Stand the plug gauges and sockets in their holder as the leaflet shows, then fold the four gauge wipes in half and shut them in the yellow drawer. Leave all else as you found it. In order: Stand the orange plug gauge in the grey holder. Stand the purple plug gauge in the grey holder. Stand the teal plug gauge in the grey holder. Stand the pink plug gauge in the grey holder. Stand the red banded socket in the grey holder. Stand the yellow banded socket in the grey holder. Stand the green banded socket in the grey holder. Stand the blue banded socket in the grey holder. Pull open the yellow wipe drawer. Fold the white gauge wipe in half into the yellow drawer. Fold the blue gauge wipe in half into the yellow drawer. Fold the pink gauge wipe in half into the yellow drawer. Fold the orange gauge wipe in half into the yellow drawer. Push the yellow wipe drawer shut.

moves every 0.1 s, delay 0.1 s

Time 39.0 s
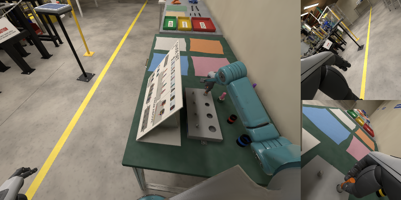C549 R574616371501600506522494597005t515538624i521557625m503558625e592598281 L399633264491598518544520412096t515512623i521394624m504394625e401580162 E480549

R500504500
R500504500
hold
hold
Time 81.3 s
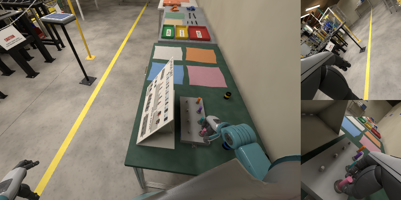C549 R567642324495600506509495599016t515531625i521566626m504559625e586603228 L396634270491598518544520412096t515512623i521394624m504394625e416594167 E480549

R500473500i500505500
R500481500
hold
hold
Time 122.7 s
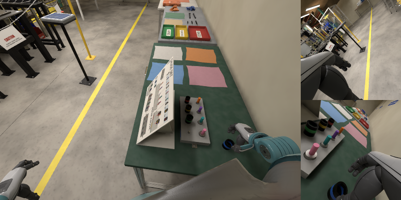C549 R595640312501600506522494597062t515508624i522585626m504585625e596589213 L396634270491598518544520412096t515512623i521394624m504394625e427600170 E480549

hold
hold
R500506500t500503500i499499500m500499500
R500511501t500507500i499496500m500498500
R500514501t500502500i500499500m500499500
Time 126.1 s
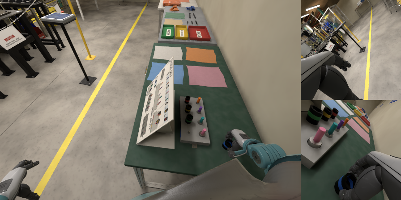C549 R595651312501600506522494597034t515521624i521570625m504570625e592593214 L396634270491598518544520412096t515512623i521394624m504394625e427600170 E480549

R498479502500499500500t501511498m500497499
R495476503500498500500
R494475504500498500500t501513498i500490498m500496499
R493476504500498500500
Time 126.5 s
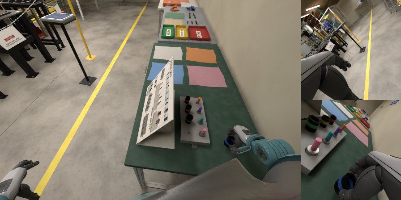C549 R594641313501600506520494598034t515521624i521570625m504570625e595591214 L396634270491598518544520412096t515512623i521394624m504394625e427600170 E480549

R488480507500496500500
R481484510500495500500
R477487512500494500500
R477487512500494501500
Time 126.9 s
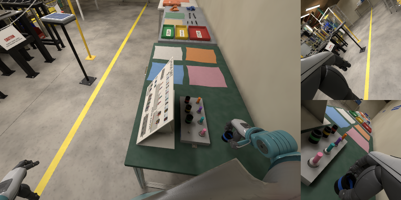C549 R587635317501600506514494599034t515521624i522570625m504570625e598592218 L396634270491598518544520412096t515512623i521394624m504394625e427600170 E480549

R477487511500494501500
R476488511500494500500
R472492511500494500500
R468496510500493500500
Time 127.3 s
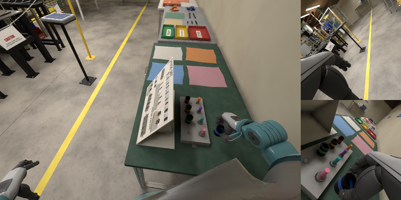C549 R576630321500600506505494600034t515521624i522570625m504570625e599595226 L396634270491598518544520412096t515512623i521394624m504394625e427600170 E480549

R466498508500492500500
R466498508500492500500
R466499508500492501500
R465500508500492501500
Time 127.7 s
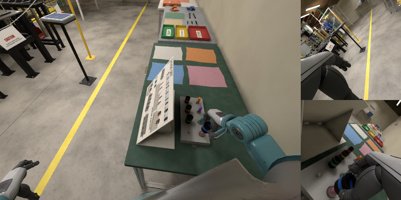C549 R562630325499600506494494600034t515521624i522570625m504570625e596600234 L396634270491598518544520412096t515512623i521394624m504394625e427600170 E480549

R465503507500492500500
R467505505500493500500
R479504503
R492501501501498501500
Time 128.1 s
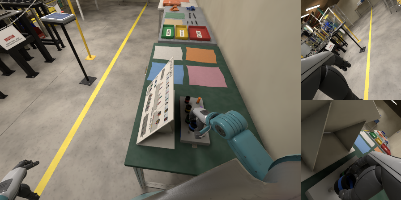C549 R550632327499600505485494599033t515521624i522570625m504570625e592604241 L396634270491598518544520412096t515512623i521394624m504394625e427600170 E480549

hold
hold
Rt502513497
R500503500
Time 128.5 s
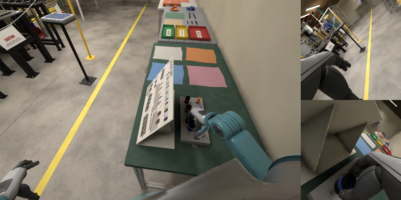C549 R549632327498600506484493598033t515521624i522570625m504569625e592604240 L396634270491598518544520412096t515512623i521394624m504394625e427600170 E480549

R501509500499500499500
R501513500
R501514501500500499500
R501513500500500499500
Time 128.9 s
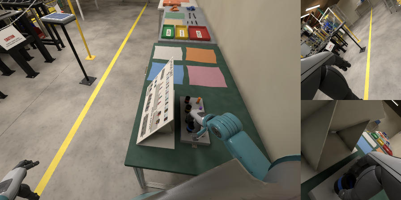C549 R550637327499600506484494599033t516521624i522570625m504569625e591604239 L396634270491598518544520412096t515512623i521394624m504394625e427600170 E480549

R501512500
R500510500
R500507500
R500504500
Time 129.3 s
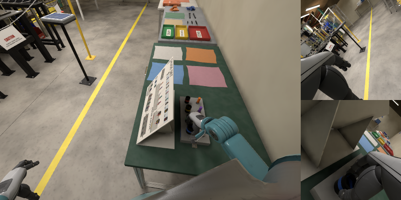C549 R550641327500600505484495599033t516521624i522570625m504569625e590604238 L396634270491598518544520412096t515512623i521394624m504394625e427600170 E480549

R500503500
R500504500
R500504500
hold
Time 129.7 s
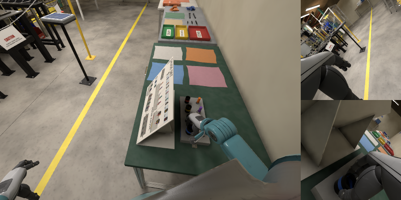C549 R550643327500600505484495599033t516521624i522570625m504569625e590604238 L396634270491598518544520412096t515512623i521394624m504394625e427600170 E480549

R500500499
hold
R500500500
hold
hold
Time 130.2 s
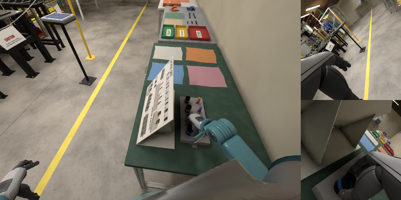C549 R550643327500600506484495599033t516521624i522570625m504569625e590604238 L396634270491598518544520412096t515512623i521394624m504394625e427600170 E480549

R500501500
R500503500
R500504500
R500504500
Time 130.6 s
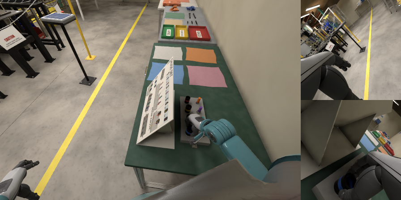C549 R550644327500600506484495599033t516521624i522570625m504569625e590604238 L396634270491598518544520412096t515512623i521394624m504394625e427600170 E480549

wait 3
Rt500507499i499495499m500498499
R500500500t500501500i500500501m500500501
Rt500499500i500501500m500501500
Rt500499500i500501500m500502500
Rt500498500i500502500m500503500
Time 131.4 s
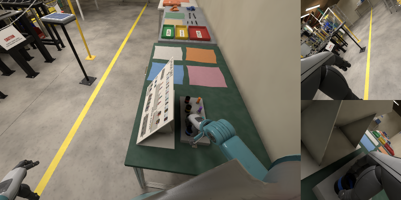C549 R550645327500600506484495599037t516519624i521572626m504571625e590604238 L396634270491598518544520412096t515512623i521394624m504394625e427600170 E480549

R500499500t500497500i500503500m500503500
R500495499t500492500i500508500m500509500
R500489500t500494500
R501478500t500497500
R503468499t500501500m500501500
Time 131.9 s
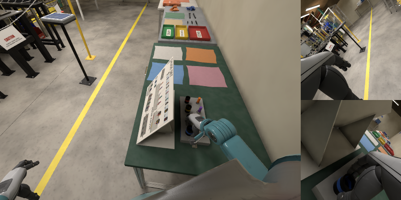C549 R550641327500600506484495599051t516513624i522579626m504579625e591604239 L396634270491598518544520412096t515512623i521394624m504394625e427600170 E480549

R515473493503502500500t500496500i500505500m500504500
R528483487505504501500
R536489484506505501500
R538490484507505501500
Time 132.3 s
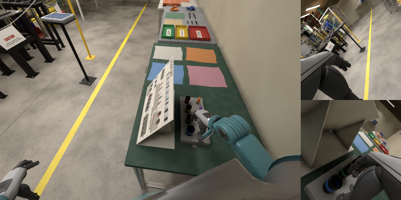C549 R558631324499599510487490599059t515510624i522584626m504583625e596598230 L396634270491598518544520412096t515512623i521394624m504394625e427600170 E480549

R537491484507505501500
R536490484506505501500
R531489484506503501500
R525487484507501501500
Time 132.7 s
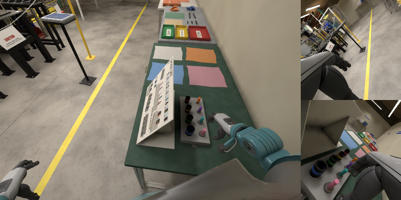C549 R573627318499598520494480598060t515509624i522584626m504584625e601587215 L396634270491598518544520412096t515512623i521394624m504394625e427600170 E480549

R523486484507500500500
R521487485507500500500
R514492491
hold
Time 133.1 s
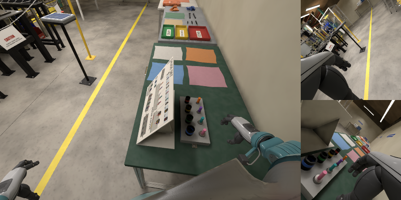C549 R582621312498596529495471596060t515509624i522584626m504584625e602575204 L396634270491598518544520412096t515512623i521394624m504394625e427600170 E480549

hold
hold
hold
B499503499
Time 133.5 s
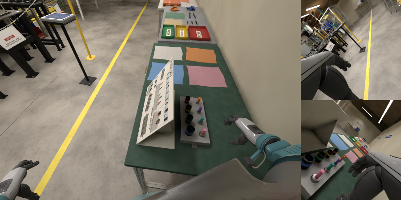C549 R582621312498596529495471595060t515509624i522584626m504584625e602575204 L396634270491598518544520412096t515512623i521394624m504394625e427600170 E480549

B497510498
R499499499 B493521496
B489533493
B486544491
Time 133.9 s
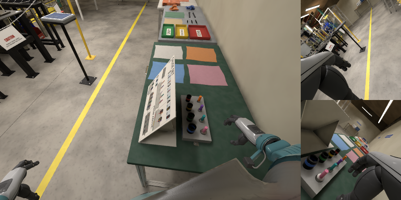C549 R582621311497596529495471596060t515509624i522584626m504584625e602575204 L396634270491598518544520412096t515512623i521394624m504394625e426600169 E480549

B484551490
B482556489
B481560488
B481562487
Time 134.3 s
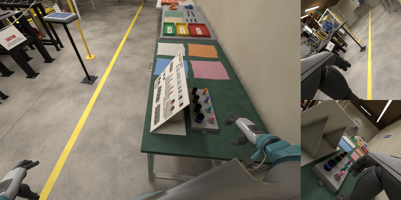C549 R582621311498596529495471595060t515509624i522584626m504584625e602575204 L396634270491598518544520412096t515512623i521394624m504394625e427600170 E480549

B481560488
B482557488
B484552489
B486544491
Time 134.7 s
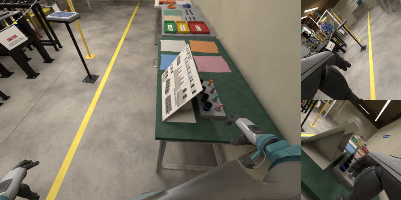C549 R582621311498596529495471595060t515509624i522584626m504584625e602575204 L396634270491598518544520412096t515512623i521394624m504394625e427600170 E480549

B488535493
R501501501500500500500 B492525495
B496514497
B499505498
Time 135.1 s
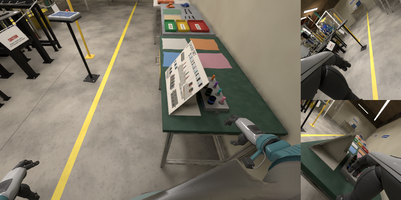C549 R583621312498595530495470595060t515509624i522584626m504584625e602575205 L397634271491598518544520412096t515512623i521394624m504394625e427600170 E480549

B501503494
B503507486
B504514478
B505520470
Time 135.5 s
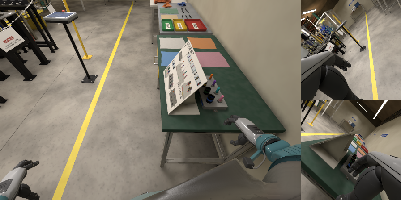C549 R582621311498596529495470595060t515509624i522584626m504584625e601575204 L396634270491598518544520412096t515512623i521394624m504394625e426600170 E480549

B506524463
B508528456
B510531450
B511535444
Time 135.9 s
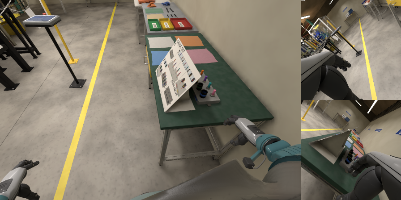C549 R582621311498596530495470595060t515509624i522584626m504584625e602575204 L396634270491598518544520412096t515512623i521394624m504394625e427600170 E480549

B512539438
R500500500 B514542433
B515544429
B516546425
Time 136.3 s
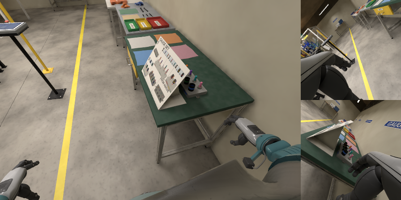C549 R582621311498595530495470595060t515509624i522584626m504584625e602575204 L396634270491598518544520412096t515512623i521394624m504394625e427600170 E480549

B516548422
B517549420
B517550418
B518551417
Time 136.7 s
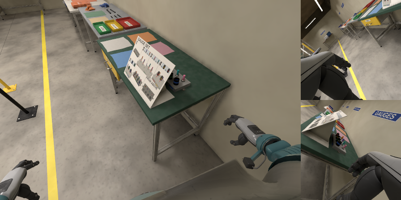C549 R582621311498595530495470595060t515509624i522584626m504584625e602575204 L396634270491598518544520412096t515512623i521394624m504394625e427600170 E480549

B518551417
B518550418
B517549420
B516549422
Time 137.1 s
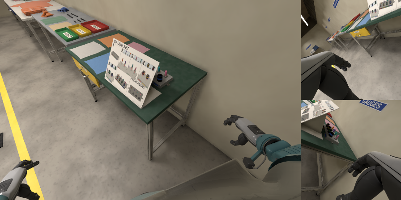C549 R582621311498595530495470595060t515509624i522584626m504584625e602575204 L396634270491598518544520412096t515512623i521394624m504394625e427600170 E480549

B516547424
B515545427
B514542432
B513539437
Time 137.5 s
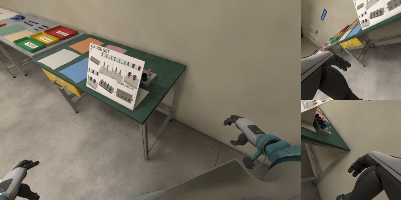C549 R583621311498595530495470595060t515509624i522584626m504584625e602575204 L396634270491598518544520412096t515512623i521394624m504394625e427600170 E480549

B512535442
B510532448
B508528454
B507524461
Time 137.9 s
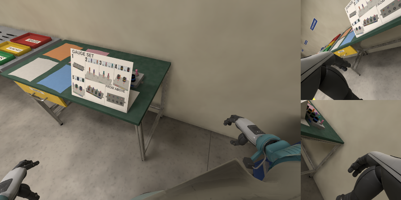C549 R583621311498596530495470595060t515509624i522584626m504584625e602575204 L396634270491598518544520412096t515512623i521394624m504394625e427600170 E480549

B506520469
B504515476
B503510483
B501505491
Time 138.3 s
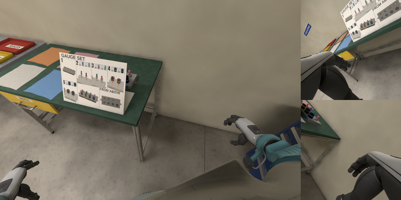C549 R583621311498596530495470595060t515509624i522584626m504584625e602575204 L396634270491598518544520412096t515512623i521394624m504394625e427600170 E480549

B501503497
B501507497
B503514493
B504522488
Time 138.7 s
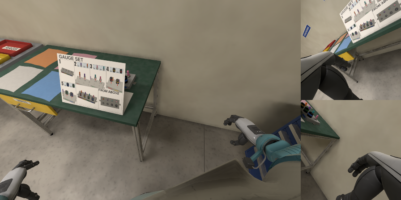C549 R582621311498596529495471595060t515509624i522584626m504584625e601575204 L396634270491598518544520412096t515512623i521394624m504394625e426600170 E480549

B506530484
B507536481
B509542478
B510548475
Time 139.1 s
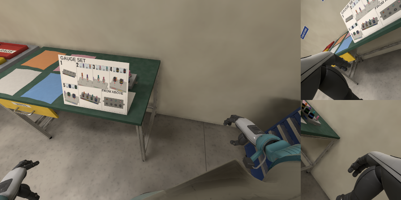C549 R582621311498596530495470595060t515509624i522584626m504584625e602575204 L396634270491598518544520412096t515512623i521394624m504394625e427600170 E480549

B511553472
B512557469
B513561467
B514564465
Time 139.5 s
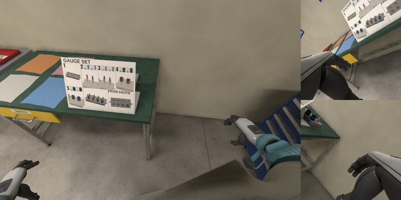C549 R582621311498596530495470595060t515509624i522584626m504584625e602575204 L396634270491598518544520412096t515512623i521394624m504394625e427600170 E480549

B515567464
B516569463
B516569463
B515569463
